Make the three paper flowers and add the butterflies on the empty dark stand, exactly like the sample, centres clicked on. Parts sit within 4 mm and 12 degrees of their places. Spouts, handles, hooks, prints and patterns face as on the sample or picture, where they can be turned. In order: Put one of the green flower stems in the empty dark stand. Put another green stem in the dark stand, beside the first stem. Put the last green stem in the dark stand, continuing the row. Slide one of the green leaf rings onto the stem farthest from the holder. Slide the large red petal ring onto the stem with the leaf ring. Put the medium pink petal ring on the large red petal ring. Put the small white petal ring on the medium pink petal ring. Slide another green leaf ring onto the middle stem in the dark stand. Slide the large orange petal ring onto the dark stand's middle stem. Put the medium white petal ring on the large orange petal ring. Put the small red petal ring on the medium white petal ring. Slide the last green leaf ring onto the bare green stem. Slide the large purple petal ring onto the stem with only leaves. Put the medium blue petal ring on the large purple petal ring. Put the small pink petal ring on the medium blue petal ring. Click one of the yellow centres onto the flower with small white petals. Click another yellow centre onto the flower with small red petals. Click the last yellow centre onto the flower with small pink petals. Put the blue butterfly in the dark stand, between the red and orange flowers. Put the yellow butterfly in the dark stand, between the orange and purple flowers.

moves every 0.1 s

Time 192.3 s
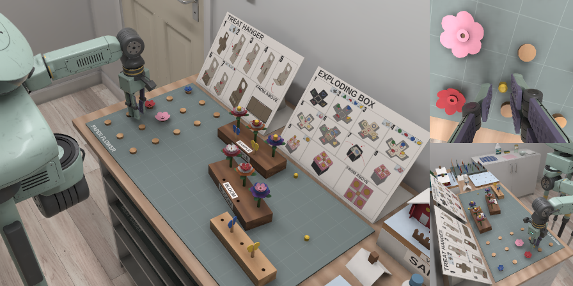C540 R438729559500600500437500423023e360678514

R500508500
hold
R500501500
hold
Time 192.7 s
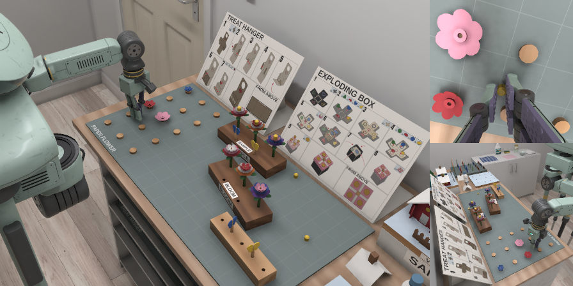C540 R438731559500600500437500423010e360679514

hold
R500499499
R502491498
R506483494
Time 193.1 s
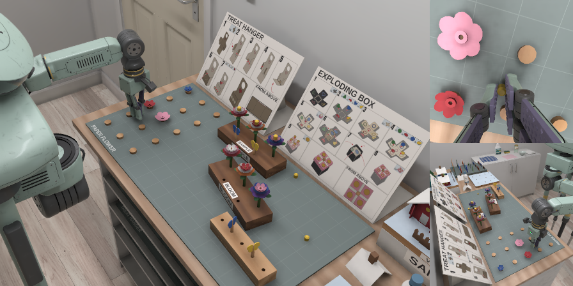C540 R438728559500600500437500423009e360679514

R517477485
R527476476
R535476469
R537479466
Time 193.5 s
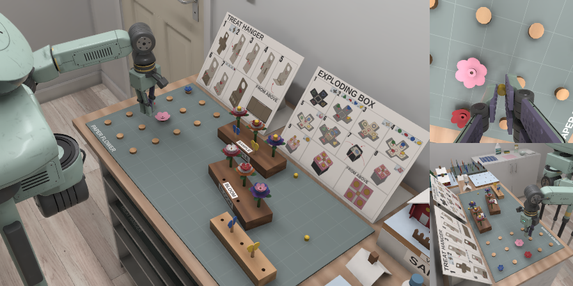C540 R450719548500600500437500423009e366673516

R538482465
R538484465
R538484465
R538485466
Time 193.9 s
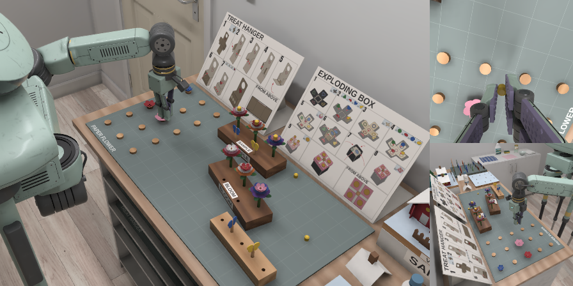C540 R466712534499600500437500423009e376666519

R539485465
R539486465
R539487465
R539487465
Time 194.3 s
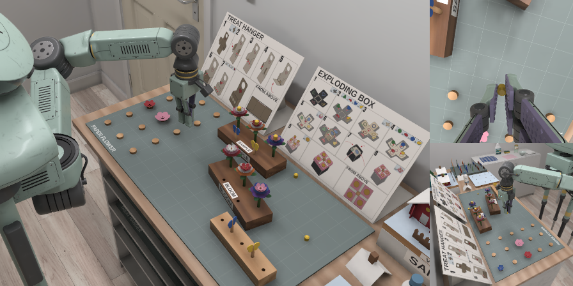C540 R482706519499600500437500423009e391660521

R538488465
R539488464e544498504
R539490465e545502503
R540491464
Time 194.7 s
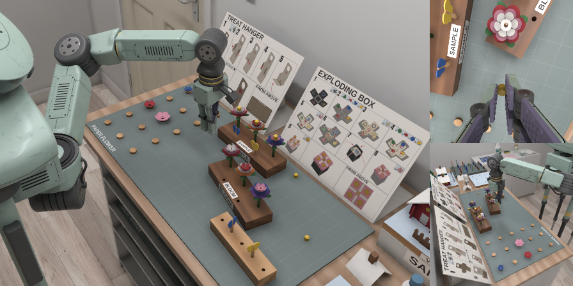C540 R499701505499600500437500423009e410657522

R536494467
R532497470
R522503480
R514506488e517508501
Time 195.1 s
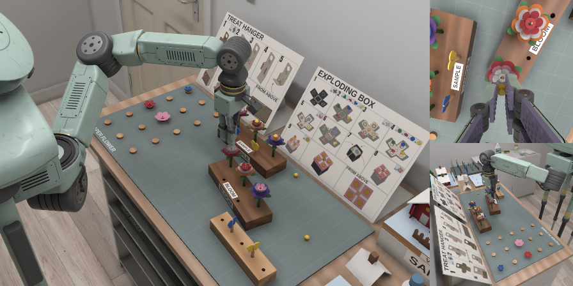C540 R511701494499600500437500423009e425655519

R506505495e508510503
hold
hold
hold
